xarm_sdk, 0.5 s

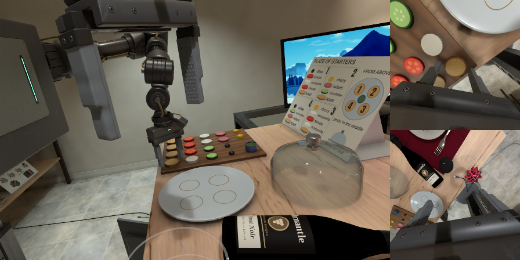R 431 -213 305, 0 0 -100, -64 -77 0, 110. L 369 284 33, 0 0 -100, -82 -58 0, 66. Base. Camera 464 -450 349, 0 95 -30, 99 -5 -15
right.set_servo_cartesian([431.0, -212.7, 305.1, -179.9, 0.1, -40.0])
right.set_gripper_position(850)
left.set_servo_cartesian([369.4, 283.6, 32.9, -179.8, 0.0, -54.9])
left.set_gripper_position(513)
base.move(0.0, 0.0, 0.0)

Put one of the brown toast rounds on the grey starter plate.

left.set_servo_cartesian([369.1, 283.7, 25.0, -179.8, 0.0, -54.9])
base.move(0.1, 0.0, 0.0)
